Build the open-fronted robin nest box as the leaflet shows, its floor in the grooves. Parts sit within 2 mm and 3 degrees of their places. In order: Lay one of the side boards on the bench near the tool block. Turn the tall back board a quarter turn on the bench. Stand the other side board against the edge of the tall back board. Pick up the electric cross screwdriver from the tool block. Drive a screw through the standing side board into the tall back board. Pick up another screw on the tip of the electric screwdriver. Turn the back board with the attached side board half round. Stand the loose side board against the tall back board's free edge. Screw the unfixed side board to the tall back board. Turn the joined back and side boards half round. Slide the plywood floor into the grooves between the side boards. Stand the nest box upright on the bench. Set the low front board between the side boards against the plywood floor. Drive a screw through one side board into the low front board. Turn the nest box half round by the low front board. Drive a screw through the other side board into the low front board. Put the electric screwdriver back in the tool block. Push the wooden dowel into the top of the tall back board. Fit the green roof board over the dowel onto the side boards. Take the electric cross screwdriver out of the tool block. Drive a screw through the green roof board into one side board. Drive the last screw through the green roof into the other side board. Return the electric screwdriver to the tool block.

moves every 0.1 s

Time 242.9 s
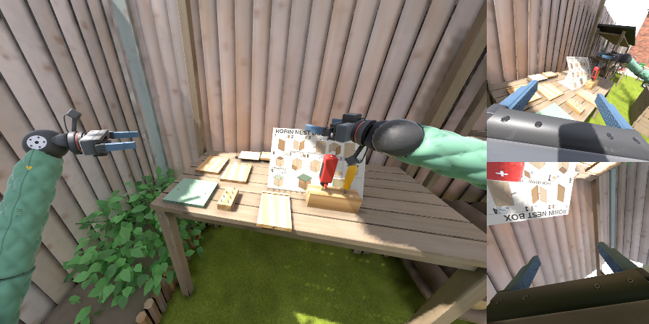C527 R568537389459507591409507459110e693560271 L410548381589507544544501410110e349641279 E492527

R499498499 L499499499
R499497499 L499497499
R499493499e499497505 L499493499e502495502
R499488498e499491504 L499488499e502490501
R499482498e499485504 L499483498e502485500
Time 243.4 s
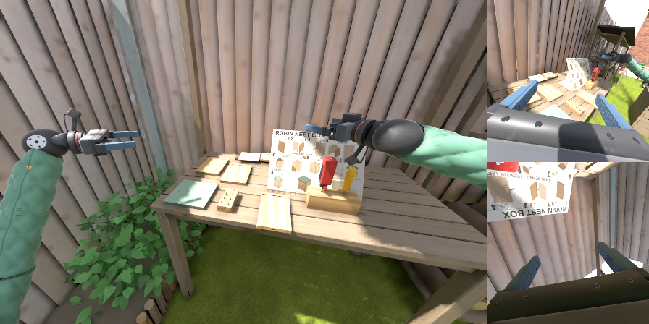C527 R568537389459507591409507459110e693561271 L410548381589507544544501410110e349642279 E492527

R499479498e499482505 L499480498e501481501
R499474499e498480506 L499474499e501477503
R499470499e498480507 L499471499e500475505
R499474499e498481506 L499475499e501478503
R499475499e499481505 L499476499e501478502
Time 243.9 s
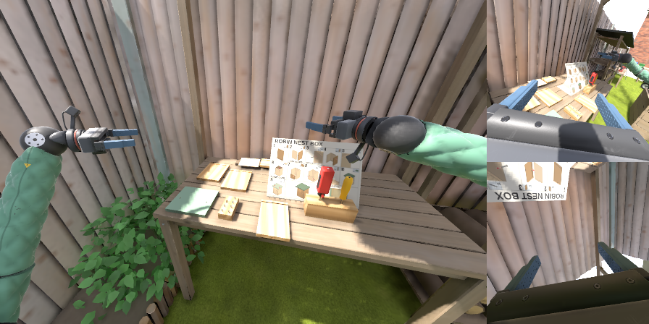C527 R568535389459507591409507459110e693561272 L410546381589507544544501410110e349641280 E492527

R499477498e499480505 L499477499e502479501
R500476498e499479505 L499476498e502478501
R500477498e499479505 L499478498e502479501
R499476499e499480506 L499477499e501478502
R499477499e498481506 L499478499e501480502
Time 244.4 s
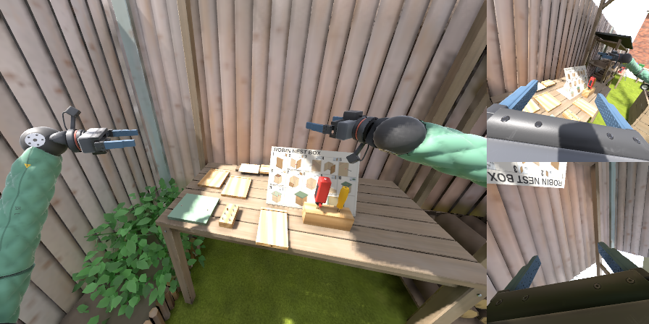C527 R568535389459507591409507459110e693561271 L410546381589507544544501410110e349641280 E492527

R499479499e499482506 L499479499e502481502
R499477498e499481506 L499478498e502480502
R499479498e499481506 L499479498e502480501
R499476498e499481506 L499477498e501479502
R499478499e498482506 L499478499e502480502
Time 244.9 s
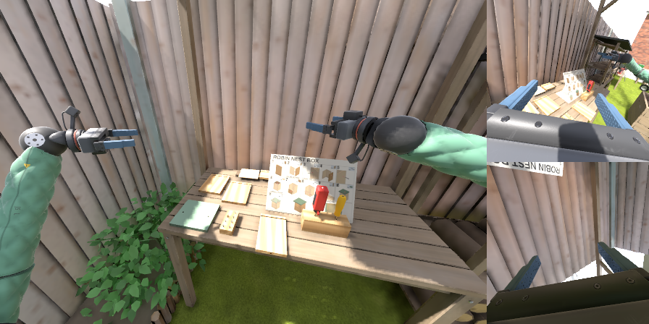C527 R568535389459507591409507459110e693561271 L410546381589507544544501410110e349641279 E492527

R499478499e498481506 L499478499e502480502
R499478499e499481506 L499479499e502480502
R499476498e499481506 L499478498e501479502
R499479498e499482506 L499480498e502481501
R499479498e499482505 L499479498e502481501
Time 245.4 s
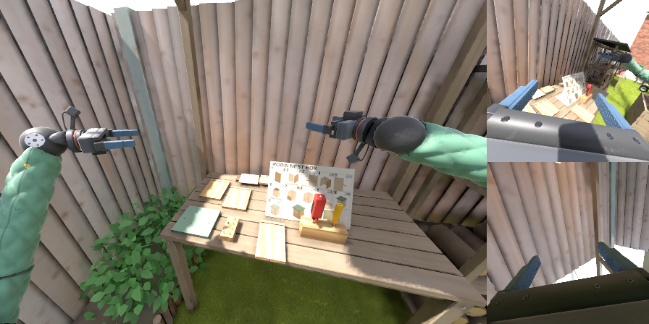C527 R568535389459507591409507459110e693561271 L410546381589507544544501410110e349641279 E492527

R499480499e499481505 L499480499e503481501
R499483499e499481504 L499483499e503483499
R499489498e499487505 L499489499e503489500
R499493498
hold
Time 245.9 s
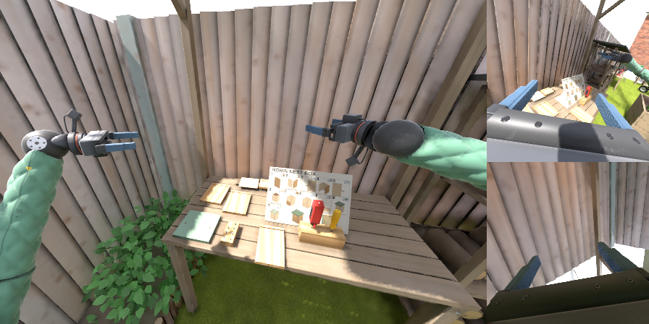C527 R568537389459507591409507459110e693560270 L410548381589507544544501410110e349641278 E492527

hold
hold
hold
hold
R499496498 L499496498
R499491499e498495507 L499491498e502493502
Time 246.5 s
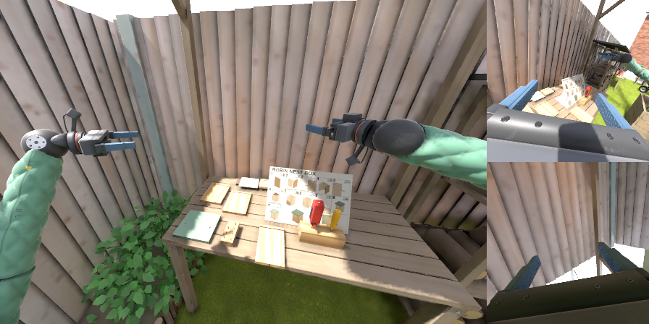C527 R568536389459507591409507459110e693560270 L410547381589507544544501410110e349641279 E492527

R499486499e498489506 L499486499e502487501
R499480498e499483506 L499481498e502482501
R499477498e498482506 L499478498e501480502
R499471498e498480508 L499472498e501476505
R499471499e498480508 L499471499e501475505
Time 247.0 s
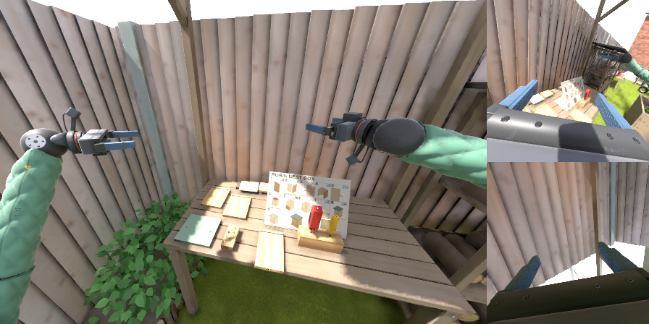C527 R568535389459507591409507459110e693560271 L410547381589507544544501410110e349641279 E492527

R499474499e498481508 L499474499e501477504
R499477499e498481507 L498478499e501479502
R499478498e498482506 L498479498e502480502
R499477497e498481506 L499478498e502480502
R499477498e498481506 L499477498e502479502
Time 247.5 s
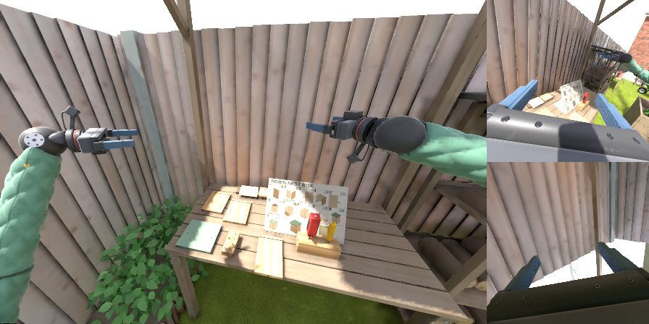C527 R568535389459507591409507459110e693560271 L410546381589507544544501410110e349640279 E492527

R499477498e498481507 L499478498e502479502
R499478499e498481507 L499479498e502480502
R499477498e498481507 L499477499e502479503
R499476498e498481507 L499477499e502478503
R499476498e498480507 L499476498e502478503
